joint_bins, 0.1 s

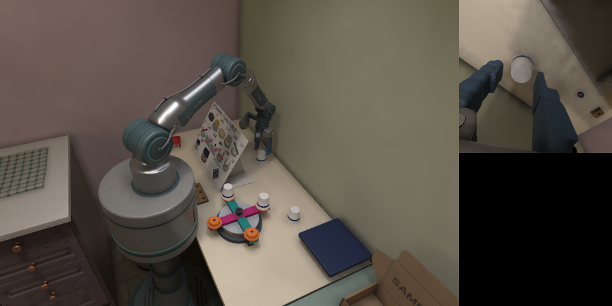R joints -38 65 76 10 39 -15, 529 417 79, -8 8 -99, -70 70 11, 57. Torso joints 337. Base. Camera 173 -822 1022, 13 78 -61, 99 -16 0

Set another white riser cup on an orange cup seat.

128 132 125 128 127 127 162 128 128 128 128
